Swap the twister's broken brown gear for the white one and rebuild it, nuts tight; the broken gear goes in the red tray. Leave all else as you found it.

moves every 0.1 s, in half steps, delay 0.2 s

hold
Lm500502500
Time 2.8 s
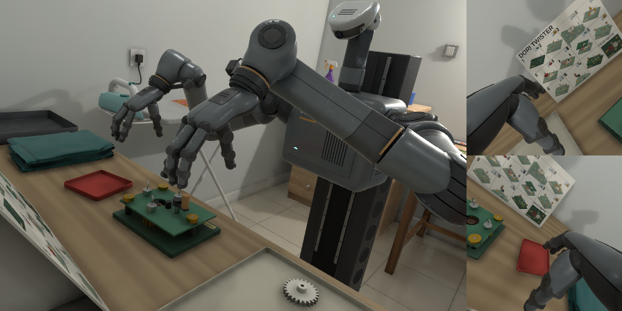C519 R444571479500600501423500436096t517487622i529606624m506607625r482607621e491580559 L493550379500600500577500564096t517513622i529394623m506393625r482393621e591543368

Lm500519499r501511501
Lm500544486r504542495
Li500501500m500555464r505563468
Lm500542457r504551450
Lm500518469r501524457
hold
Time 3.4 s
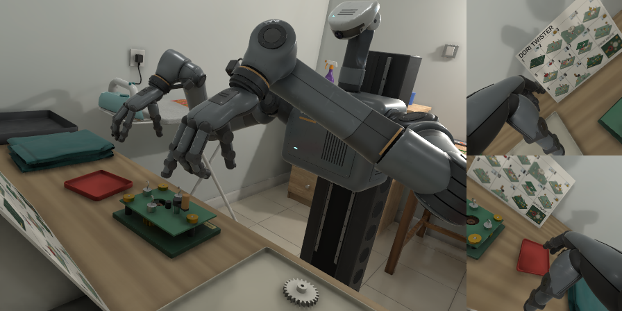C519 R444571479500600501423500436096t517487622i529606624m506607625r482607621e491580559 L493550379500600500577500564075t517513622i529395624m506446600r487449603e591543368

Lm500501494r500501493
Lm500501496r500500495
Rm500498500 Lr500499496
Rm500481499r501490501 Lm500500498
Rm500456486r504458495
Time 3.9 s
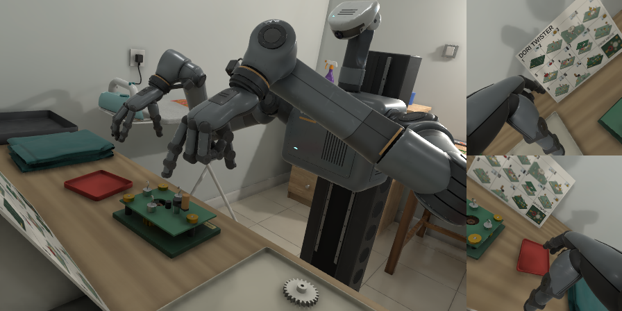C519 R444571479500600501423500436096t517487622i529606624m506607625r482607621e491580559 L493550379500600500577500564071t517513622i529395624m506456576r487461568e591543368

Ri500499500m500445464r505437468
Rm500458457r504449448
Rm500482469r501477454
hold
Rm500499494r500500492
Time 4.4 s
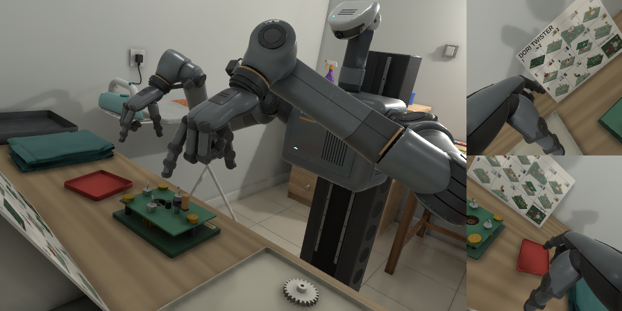C519 R444571479500600501423500436071t517487622i529605624m506546586r487541581e491580559 L493550379500600500577500564071t517513622i529395624m506456575r487460567e591543368

Rm500499495
R500494500 L500494500
R500482500e500482500 L500482500e500482500
R500466500e502466501 L500466500e500466500
R502454501e500456500 L502454501e500456500
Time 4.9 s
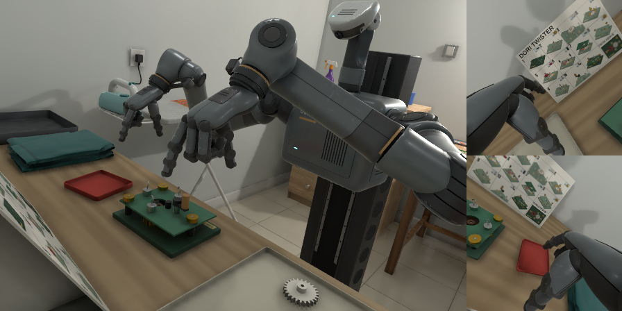C519 R443569479500600501423500436070t517487622i529605624m506543575r487540567e490578559 L493548379500600500577500564071t517513622i529395624m506456575r487460567e591542368

R502448501e495454497 L502448501e497452501
R500452500e496456498 L500452500e498456499
R500458500e500458500 L500458500e500460500
R500460500e500458500 L500458500e500460500
R500462500e500462500 L500462500e500462500
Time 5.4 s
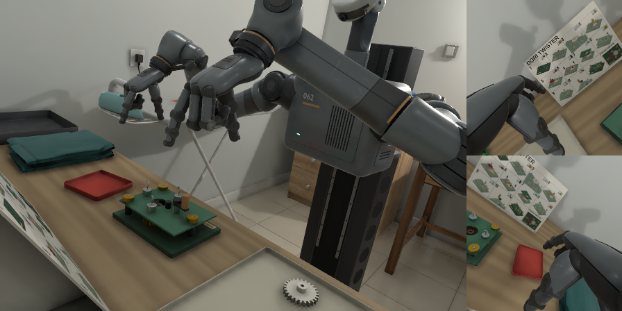C519 R443556479500600501423500436070t517487622i529605624m506543575r487540567e490566558 L493535379500600500577500564071t517513622i529395624m506456575r487460567e590529368

R500470500e504466502 L500470500e503466499
R500484500e507476504 L500484500e505476498
L501496498
hold
L500500500
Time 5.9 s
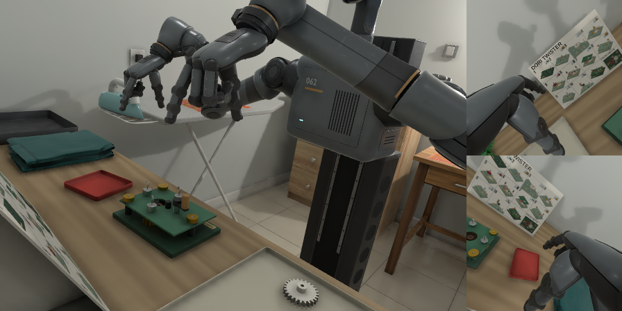C519 R443550480500600501423500436070t517487622i529605624m506543575r487540567e490558559 L493529379500600500577500564071t517513622i529395624m506456575r487460567e591522368

hold
Rt500501500i500497501 Lt500499500i500503501
R504504484500490500500t500506502i499488502 L500510518500496500500t500494502i499512502
R507514461500474500500t500512502i498484501 L499526540500488500500t500488502i498516501
R507520447500466500500t500514501i499487500 L495540561500482500500t500486501i499513500
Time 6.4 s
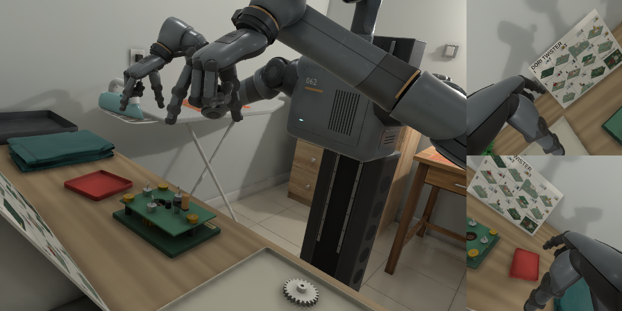C519 R444550478500600501425500434067t517488622i529601625m506543575r487540567e490558558 L493530380500600500576500565067t517512622i529399625m506456575r487460567e590522368

R507522445500464500500t500511500i499490500 L494546576500478500500t500489500i499510500e467498512
R507520445498464499500t500509499i499489500 L496552581500474500500t500491499i499511500e470470509
R508518446497464501500t500511500i499488500 L496556580500474500500t500489500i499512500e465458511
R508520446497464501500t500513500i499489500e494500486 L497566566500476500500t500487500i499511500e467462515
R508520446500464500500t500512500i499489500e485502467 L497578553500482500500t500488500i499511500e473484513
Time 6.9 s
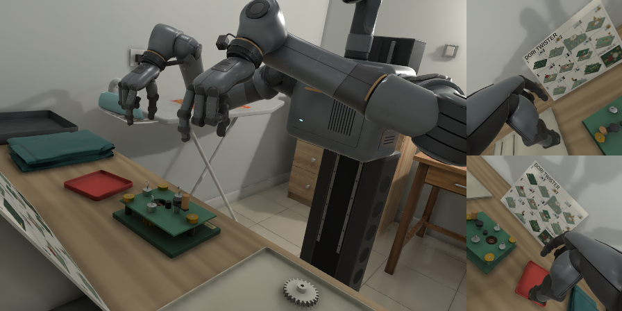C519 R446556463500600501452500412038t517507623i526579625m506543575r487540567e486558552 L492543400500600500560500580038t517493623i526421625m506456575r487460567e582519371

R508520446500464500500t500509500i500495500 L499588531501488498500t500491500i500505500e479516509
R507520443498466499500t500507500i500496500 L501588512501492498500t500493500i500504500
R507518443498466499500t500499500i500496499 L501576503502494501500t500501500i500504499
R508518446500464500500t501514497i499481495m500500498r500500498 L502556501t501486497i499519495m500500498r500500498
R508520446499464502500t500502500i500499500m500501500r500500501 L502534501t500498500i500501500m500500501r500500499
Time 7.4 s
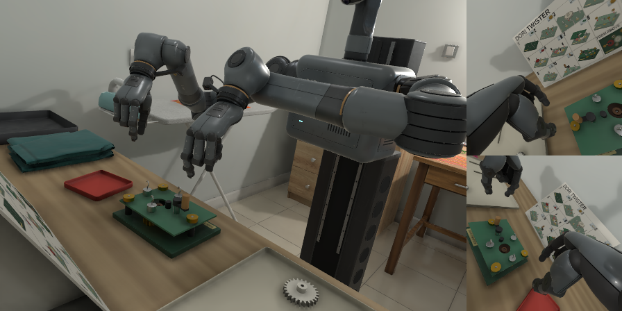C519 R447562449500600500481500402019t517520624i526570625m506543575r487540567e483559543 L492564408500600500551500586020t517480624i526430625m506456575r487460567e578521373

R508520446497464501500t500510498i499494498r500500499 L500512500500500500500t500490498i499506498m500500499
R508520446498464499500t499497501i501510502r500500501 Lt499503501i501490502m500500501r500500501
R507520445500466500500m500500501 L500498500
R507518447499468502500
R506516454497470501500
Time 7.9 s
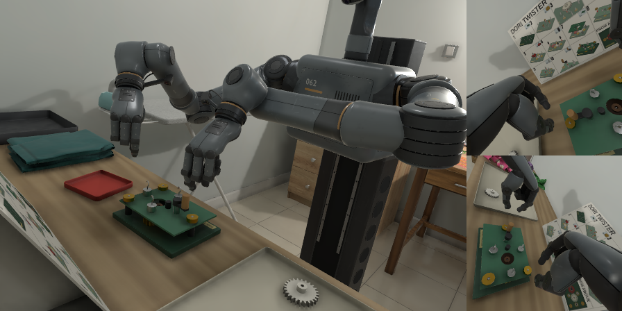C519 R450568432500600500519500402013t517526623i525566624m506544575r487540566e478557527 L492570408500600500550500586013t517474623i525434624m506456575r487460566e578525373

R505510469498478499500
hold
R500500500
hold
hold
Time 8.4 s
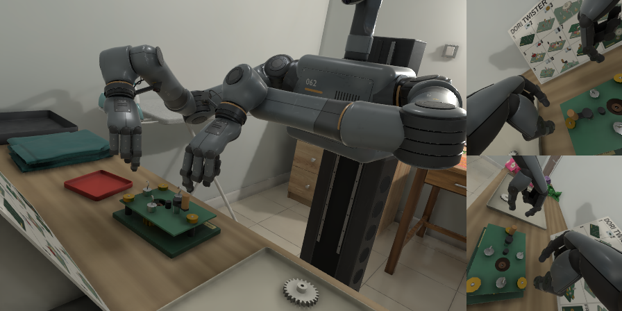C519 R451570425500600500535499406016t516524623i525569625m506544575r487540567e477555519 L492570408500600500550500586016t517476623i525431625m506456575r487460567e578525373

hold
R508518511 L493520512
R517538520 L485538524
R517552523 L483552527
R514556521 L485556524e476522519
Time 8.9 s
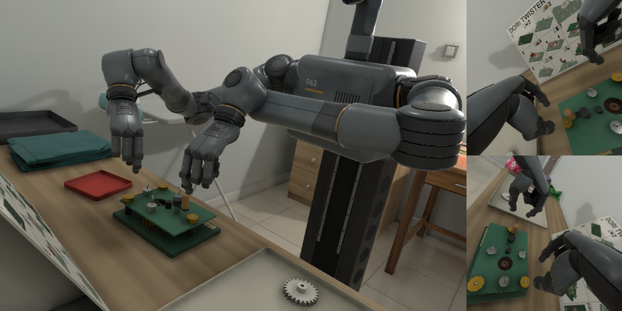C519 R453575427500600500534500406016t516524623i525569625m506544575r487540567e479558522 L491575411500600500550500586016t517476623i525431625m506456575r487460567e575527375

R510550512 L490550515e486518513
R505538503502500501500 L497538505e495510506
R503520499 L500520500e499506502
R500506500
R500500500
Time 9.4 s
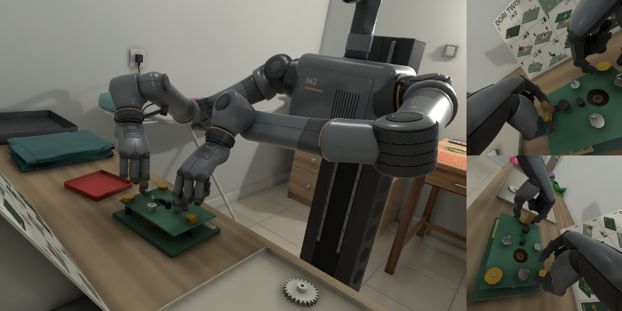C519 R455586430500600500534500406016t516524623i525569625m506544575r487540567e482562527 L488586414500600500550500586016t517476623i525431625m506456575r487460567e572531378

L502500501
hold
L500500500
R500502500 L500500500
R500506500 L499504502
R500508500 L499508502500498500500
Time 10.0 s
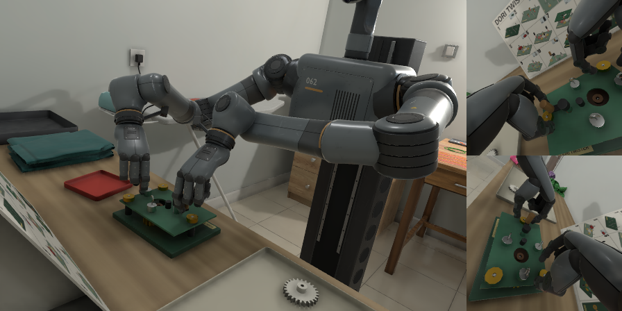C519 R455586430500600500534500406016t516524623i525569625m506544575r487540567e482563527 L488586414500600500550500586016t517476623i525431625m506456575r487460567e572531378

R498508499 L499510502
R498510499 L500510500
R500510500 L500510500
R502508501 L500510500
R500508500 L502508501
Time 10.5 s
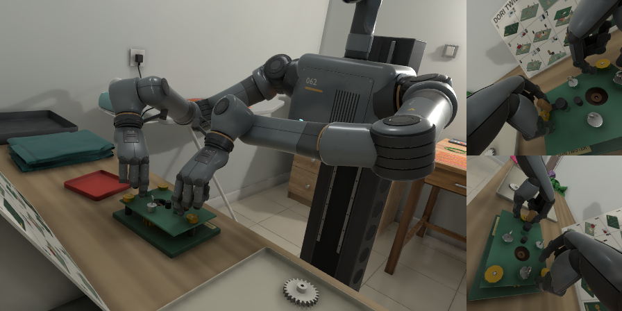C519 R454588430500600500534500406016t516524623i525569625m506544575r487540567e483563527 L488588414500600500549500587016t517476623i525431625m506456575r487460567e572533378

R500510500 L502508501
R500510500 L500510500
R500510500 L500510500
R502510501 L499508502
R500496500 L500500500
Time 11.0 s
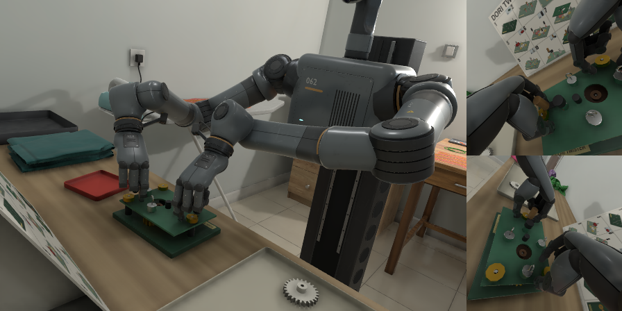C519 R454591430500600500534500406016t516524623i525569625m506544575r487540567e483564527 L488591414500600500549500587016t517476623i525431625m506456575r487460567e572534378

hold
hold
hold
hold
hold
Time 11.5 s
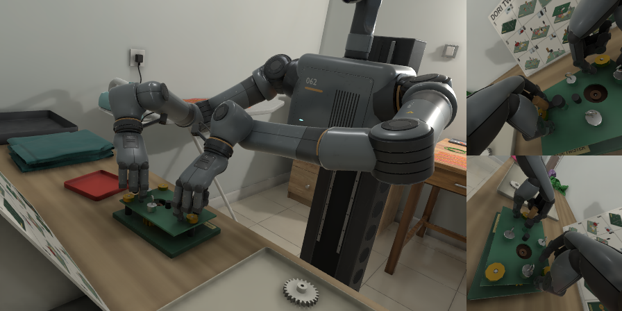C519 R454591430500600500534500406016t516524623i525569625m506544575r487540567e483564527 L488591414500600500549500587016t516476623i525431625m506456575r487460567e572534378

R502502501 Lt501500500
R502504501
R500506500
R500506500
R500506500 Li500499500
R500500500 Lt500493499i499506499m500500499r500500499
Lt501486497i499513497m500500497r500500497
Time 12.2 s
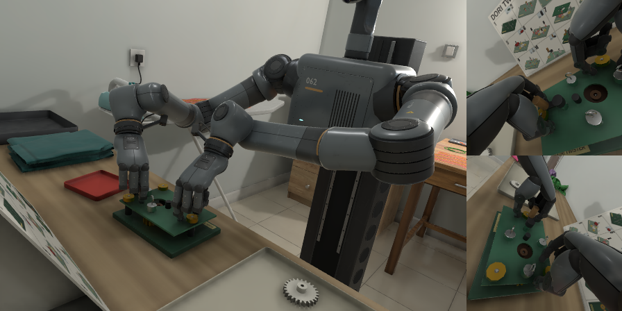C519 R455592430500600500534500406016t516524623i525568624m506544575r487540567e484564527 L488591414500600500549500587016t517476623i526431625m506456575r487460567e572534379

Ri500500501 Lt501481495i498517495
Li499513496m500500497r500500497
Lt500490497i499509497m500500497r500500497
Lt500492498i499507498m500500497r500500497
R500500496 L502498496t500497500i500502500m500500497r500500497
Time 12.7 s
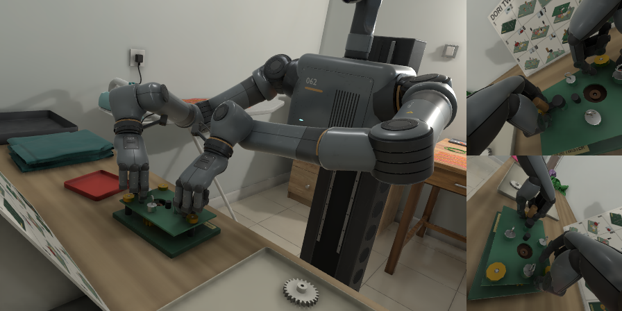C519 R455592430500600500534500406016t516524623i525568625m506544575r487540567e483564527 L488591415500600500550500587000t518462620i524445621m506456572r487460563e572534379

R496496482 L502496496t499504502i501495502m500500497r500500497
R486494470 L504496497t498509503i501491503m500500497
R469496465 L512496499m500500499r500499500
R457498475 L524498497t499507501i501494502m500500503r500499503
R461498506t499504500 L538502479t500506501i501496501m500500506r500501506
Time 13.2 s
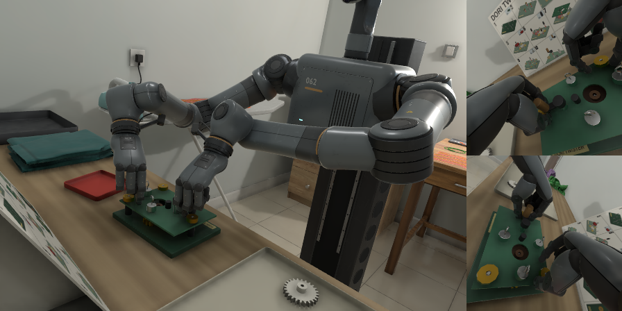C519 R453591427500600500534500406016t517523624i525568625m506544575r487540567e482563524 L488590415500600500550500587000t518464622i525442623m506456567r487460559e572534378

R481498535t500503500 L544504460499500497500t500507500i500495500m500500506r500501506
R508496531499500502500t500501500 L529506466i500500499m500500505r500501505
hold
R505500507i500495499 Li500501500
Ri500495498 Li500501500
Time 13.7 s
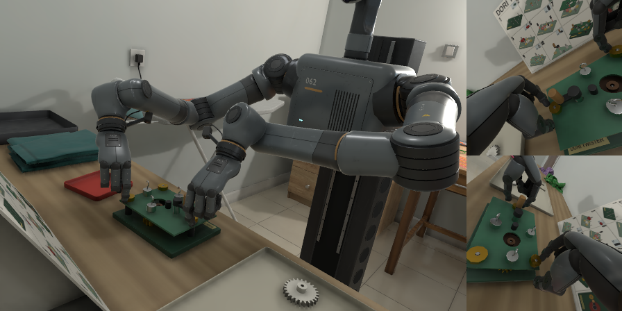C519 R446591428500600500534500406018t517524624i526573626m506544575r487540567e481561523 L495590409500600500550500587014t517474623i526431625m506456573r487460566e579534374

R499502506i499493498 L498500504
R499500506i499492498
Ri499491498
R501500503500500500500i499489498 B500500500
Ri499488498
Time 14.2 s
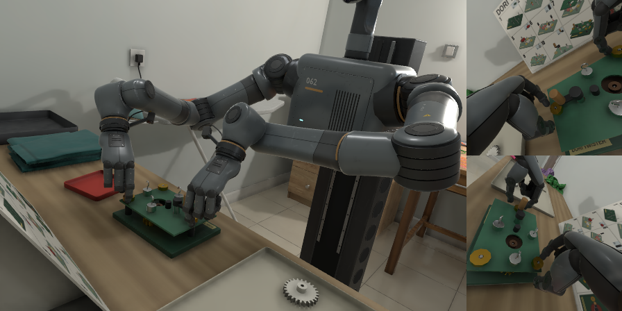C519 R447591429500600500534500406018t517524624i526574625m506544575r487540567e481561524 L495590409500600500550500587015t517476623i525431625m506456575r487460567e579534374

Ri499488498
Ri499488498
Ri499488497
Ri499488497
R505498503i499487497 L491498509
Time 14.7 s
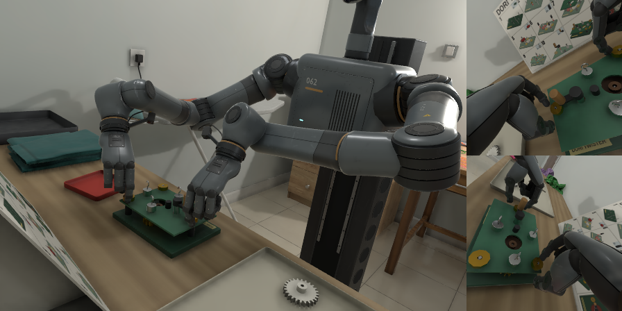C519 R447591428500600499534499406017t517524624i526572625m506544575r487540567e481562523 L495590409500600500550500587015t517476623i525431625m506456575r487460567e579534374

R511498501 L481498515
R513500500i499488497 L478498516
R512500502 L484500512
L492500507
R504500502
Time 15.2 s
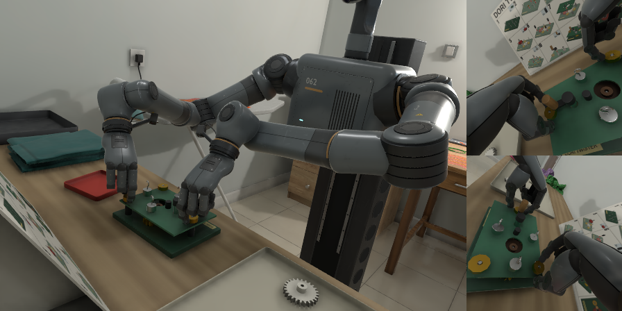C519 R449591427500600499534500406014t517524624i525566624m506544575r487540567e482562524 L490590412500600500550500587015t517476623i525431625m506456575r487460567e575534377

R501500503i499493498 L499498502
Ri500495499
hold
Ri500497499
R503500511
R510500528i500497500
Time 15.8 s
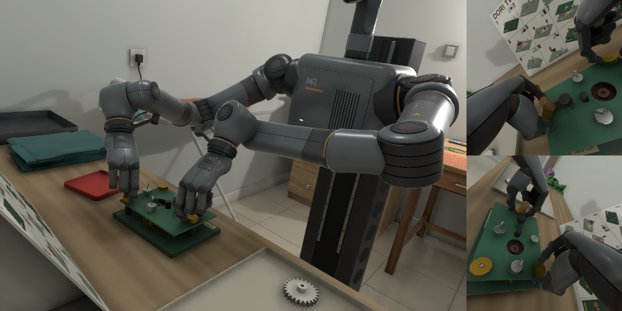C519 R450591427500600499534499406014t517524624i525565624m506544575r487540567e482562524 L490590412500600500550500587015t517476623i525431625m506456575r487460567e575534377

R515502524i500497500 L512500499
R520502492i500497500 L534500495
R508500464 L529500484
R473498456i500503500 L496502469
R450500478i500504501 L466500480
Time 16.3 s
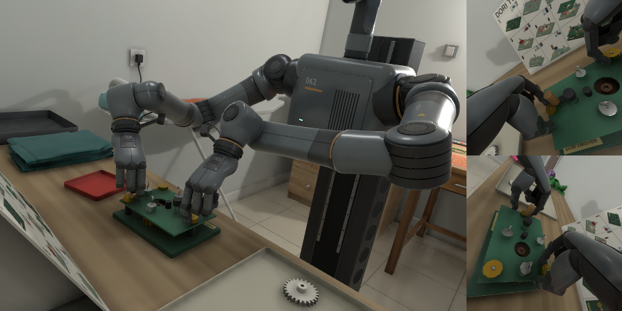C519 R453591427500600500534500406013t517524624i525564624m506544575r487540567e483563524 L494590410500600500550500587016t517476623i526430625m506456575r487460567e579534375

R456500515i500504500 L452500518e458496523
R485500542500500500500i500502500 L467498546e457496525
R526500545i500501500 L501496550t505496500
R551502523 L534500525t503497500
R550502488i499490499 L551500484t501499500
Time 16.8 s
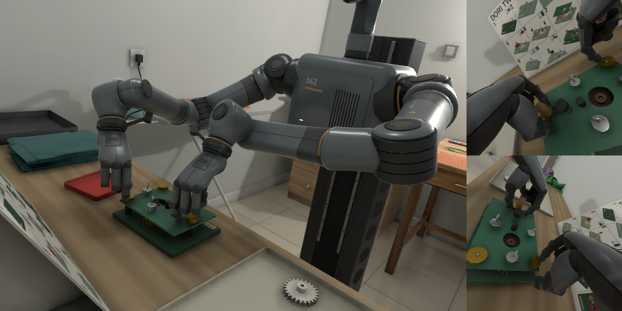C519 R448591430500600499534499406020t517524624i526577626m506544575r487540567e482562525 L488590415500600500550500587016t516477623i526431625m506456575r487460567e572534379

R518498462i499492499 L537500456
R475498457i500498500 L501502451t499500500i499510499
R448500479i500501500 L467500473
R444502516 L450500517i500501500
R476502546 L465500549e454498528
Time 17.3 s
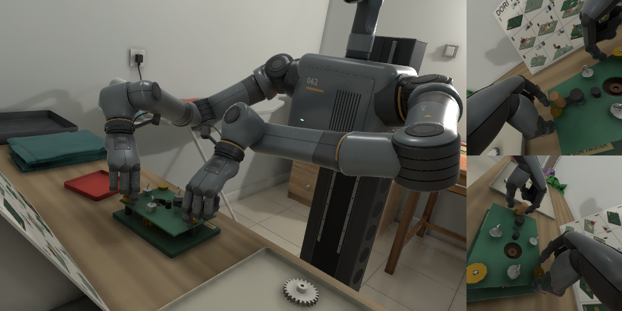C519 R448591424500600500534500406018t517521624i525568625m506544575r487540567e481561520 L491590407500600500550500587015t517476624i525432625m506456575r487460567e578534375

R535498553 L500496559t505495500
R569500528 L538498531i500499500
R568502486i499487499 L560498480t501499500
R524496451i499491499 L546498443
R465498441i500498500 L507504436i499512498
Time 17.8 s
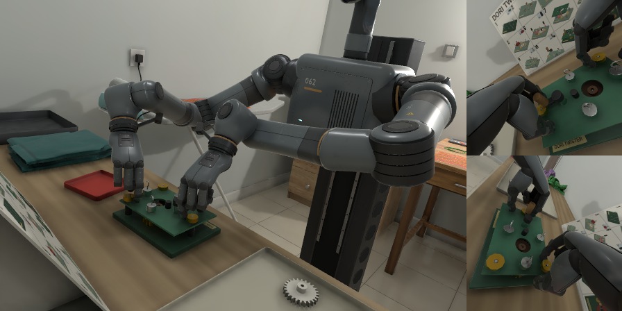C519 R454591431500600500534500406017t517524624i526570625m506544575r487540567e483564528 L492590415499600500550501586021t517476624i526421626m506456575r487460567e575535376

R434500467 L462502464i500507499
R440500516i500502500 L435500520i500502500e446496530
R478502554t499505499i500501500 L453500559i500499500
R537500563t500502500 L497496569i500499500
R568500534 L542500536t504495500
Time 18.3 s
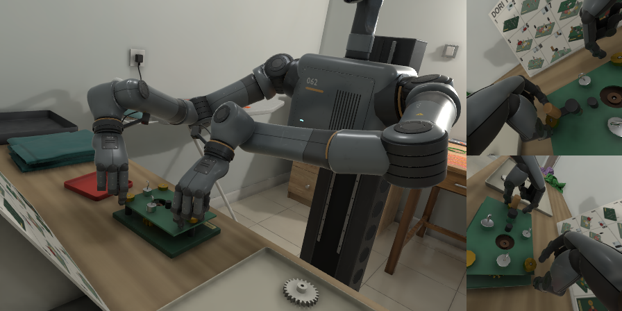C519 R444591426500600500535500406016t517523624i525568625m506544575r487540567e480560519 L487590410501600501550499587021t511482624i525432625m506456575r487460567e575534377

R566502487i499487498 L565498480t501499500
R520496449i499492499 L547498441e555484464
R465498438t500499500i500499500 L509506432i499512499
R436498466 L462502464i499507499
R440500516t498507499 L437500521i500502500
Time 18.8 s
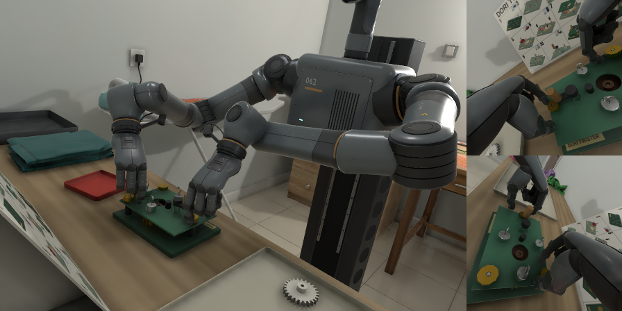C519 R451591425500600501534501406021t519518625i525567625m506544575r487540567e482562521 L495590408500600500550500586016t517476624i526430625m506456575r487460567e580533374

R478502554 L453498559i500499500
R538500561 L497496569t507495500i500499500
R568500534 L540498535t504495499e506502497
R565500489i499487499 L565498480t501498500e549492467
R522496450i499492499 L548498444
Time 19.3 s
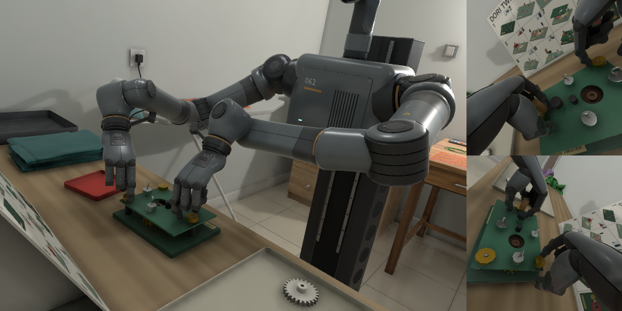C519 R449591431500600499534499406020t517524624i526579626m506544575r487540567e481562526 L488590417501600500550500587016t517477624i525432625m506456575r487460567e571535379

R465498438i500498500 L508506434t499501500i499511499
R435500466t500499500i500501500 L461502463i499507499
R440500516t498507499 L437502521i500502500
R478502554 L455500560i500499500e443504535
R537500563 L498496567t508495500i500499500e468504522
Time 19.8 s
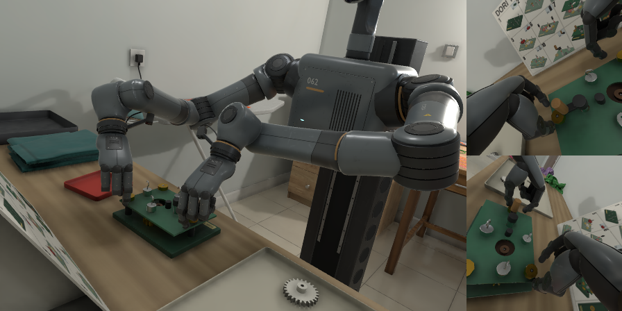C519 R445591424500600500535500406017t517523624i525568625m506544575r487540567e480559519 L489590408501600500550499587020t510481623i525432625m506456575r487460567e575534377

R569500532 L540498535t504495500e509504496
R566500487i499487498 L565498480t501498500e551498468
R522496450i499491499 L548498444
R464498440i500498500 L508506434i499512499
R436498466t500499500i500501500 L461502463i499507499
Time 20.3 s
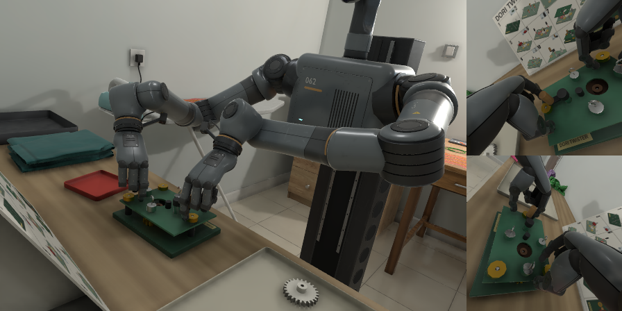C519 R454591428500600500534500406015t517525624i525568625m506544575r487540567e483563525 L495590411500600500550500586018t517476623i526426625m506456575r487460567e579534374

R441500517t498507499 L438502519i500501500
R478502554 L455500560e443504535
R536500560 L497496569e469502520
R566500533t500501500 L540498535t504495500
R565502489t500499500i499487499 L565498480t501499500
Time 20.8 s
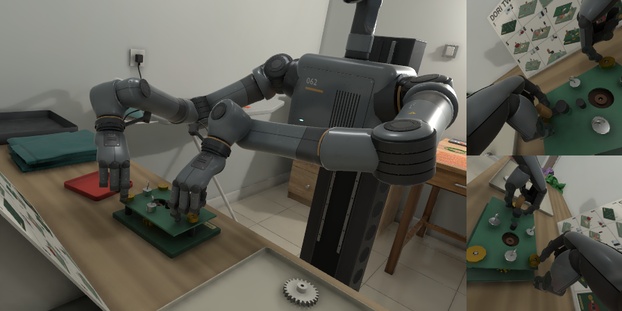C519 R447591430500600499534499406021t517524624i527580626m506544575r487540567e481561526 L487590416501600500550500587016t516477624i525432625m506456575r487460567e571534379

R522496450i499491499 L548498444
R464498440i500498500 L506504433i499512498
R437498465i500501500 L460500463i499507499
R441500517t498507499 L437500521i500501500e446496530
R478502554 L455500560
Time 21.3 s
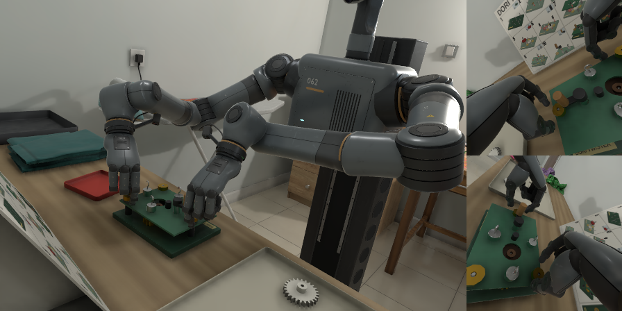C519 R449590423500600501534501406021t518517624i525567625m506544575r487540567e481561521 L493590406500600500550500587015t517476624i525431625m506456575r487460567e580534374

R537500563 L497496569
R566500533 L540500535t504495500
R565502489i499487498 L565498480t501498500
R522496450i499492499 L546498443e555484464
R464498440i500499500 L508506434i499512499
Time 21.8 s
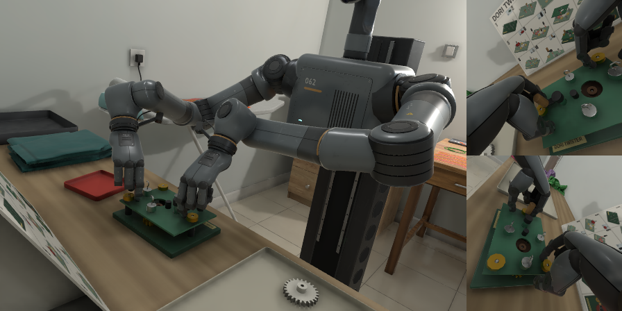C519 R454591431500600500534500406016t517524623i526569625m506544575r487540567e483563528 L492589415499600500551501586021t517476624i526421626m506456575r487460567e575535376

R436498466 L462502464t499500500i499507499
R442500515 L437500521i500501500
R473502542 L453498559
R522500527t500501500 L497496569t508496500
R542502506 L528500537t505495500
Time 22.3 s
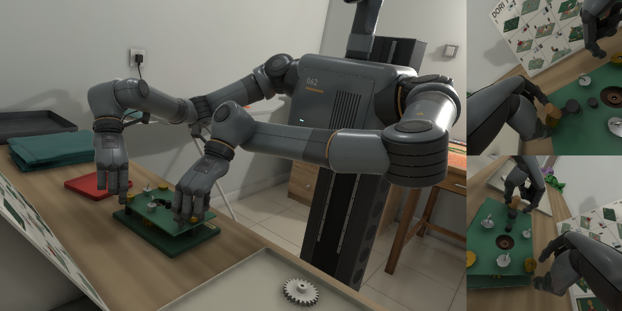C519 R444591427500600500535500406015t517524623i525568625m506544575r487540567e480560521 L487590412501600500550499587019t513480624i525432625m506456575r487460567e572534378

R535502498 L524502485t501499500e518496487
R514500496i500496499 L510500460e520486483
L502500474e512492490
hold
hold
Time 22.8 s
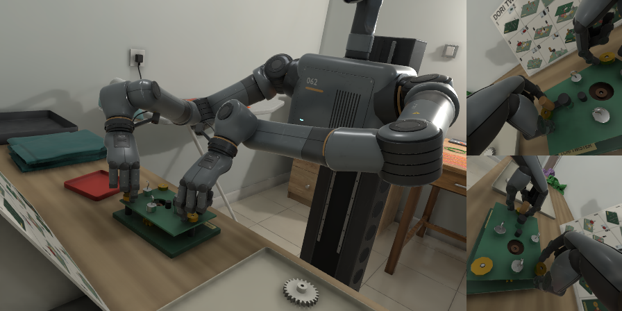C519 R450591428500600500534500406015t517524623i525568625m506544575r487540567e481562524 L490590412500600500550500587015t517476624i526431625m506456575r487460567e574534377

R502498501
L511500497
R500498500 L529500493
R494498490 L527498483
R482498466 L500498475
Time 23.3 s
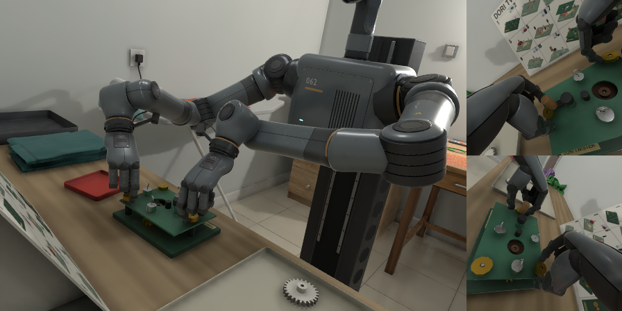C519 R450591428500600500534500406015t517524623i525568624m506544575r487540567e481562524 L492590412500600500550500587016t517476624i526431625m506456575r487460567e575534376

R473498470 L471500487
R465500515 L454502519
R488502552 L466500543
R539500559 L495496547e476498515
R568500529 L527498521
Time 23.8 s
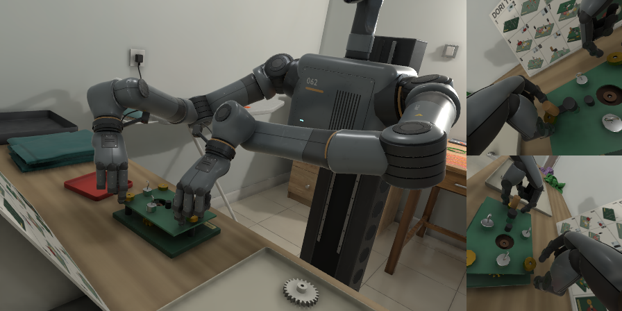C519 R445591428500600500534500406015t517524623i525569624m506544575r487540567e480560522 L487590412501600500550499587018t515478624i525431625m506456575r487460567e573535378

R567504486i499488499 L551498482
R523496449i499492499 L539498457
R462500444i500499500 L504502454i499508499
R437500469 L471502478
R451500512498498499500 L453502520i500501500
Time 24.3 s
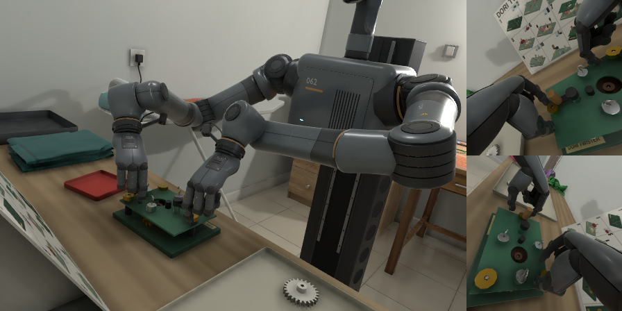C519 R451590424500600501534501406022t520517624i525567624m506544575r487540567e481561521 L494589408500600500550500587016t517476624i526431625m506456575r487460567e579533374

R488502544t499506499 L466500543
R533500549t500501500 L497496544i500499500e476500515
R551498527 L529498522
R544500494 L548498482
R512498465i500495499 L537500456
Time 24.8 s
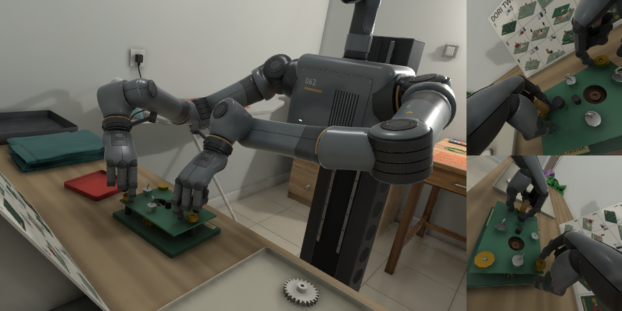C519 R450591430500600500535500406018t517524623i526574626m506544575r487540567e481561525 L489590415500600500550500587016t516477624i525432625m506456575r487460567e572534379

R472500458i500499500 L505504455i499508499
R453500477 L473500479
R458500512 L453500520i500501500
R486500535t499503499 L463500544e456498527
R529500540t500501500 L497498544
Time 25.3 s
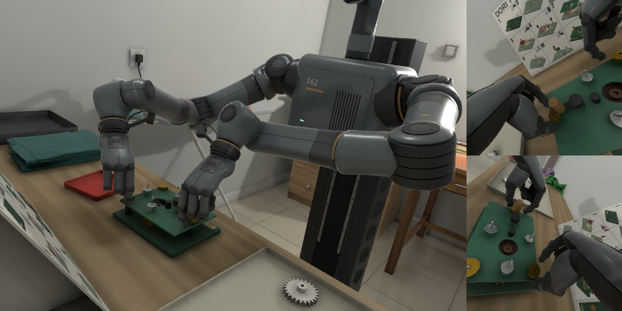C519 R446591425500600500535500406016t517523624i525568625m506544575r487540567e480560520 L489590410501600500550499587018t514479624i525432625m506456575r487460567e575534377

R551500523i500499500 L531498519
R547500493i499492499 L551498482
R513498466 L536500458
R471500460i500499500 L505502457
R450500478 L473500479i499504499
